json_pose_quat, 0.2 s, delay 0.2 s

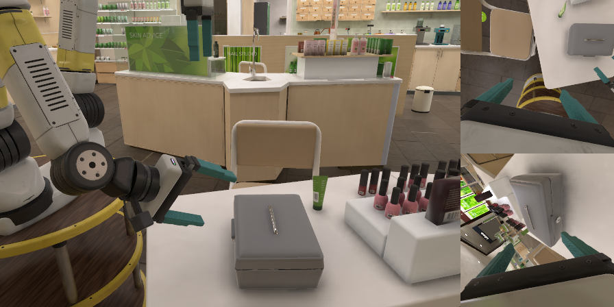R 592 -152 152, 60 64 -48, -55 -12 -83, 110. L 482 174 404, 0 0 -100, 0 -100 0, 110. Camera 752 -719 484, -20 91 -37, 98 21 -1
{"right": {"position": [0.592, -0.152, 0.152], "rotation": [0.496, -0.740, 0.442, -0.107], "gripper": 0.110}, "left": {"position": [0.482, 0.174, 0.404], "rotation": [0.000, -1.000, 0.000, 0.001], "gripper": 0.110}}

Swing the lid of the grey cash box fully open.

{"right": {"position": [0.620, -0.118, 0.114], "rotation": [0.496, -0.739, 0.444, -0.108]}}
